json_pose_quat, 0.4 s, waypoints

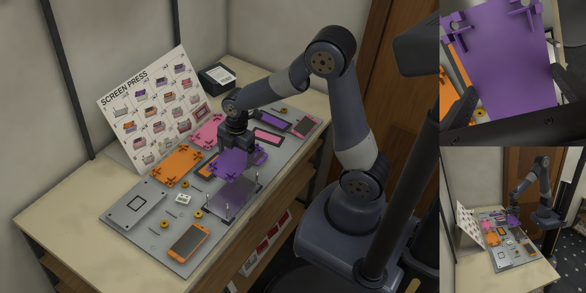R 449 44 135, 0 -1 -100, -100 0 0, 99. Base. Camera -94 852 1153, 42 -57 -71, -80 -60 -1
{"arm": {"position": [0.449, 0.044, 0.135], "rotation": [0.002, 0.706, -0.708, 0.002], "gripper": 0.099}, "base": [0.000, 0.000, 0.000]}

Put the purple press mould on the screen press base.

{"arm": {"position": [0.416, 0.104, 0.119], "rotation": [0.001, 0.706, -0.708, -0.001], "gripper": 0.091}}
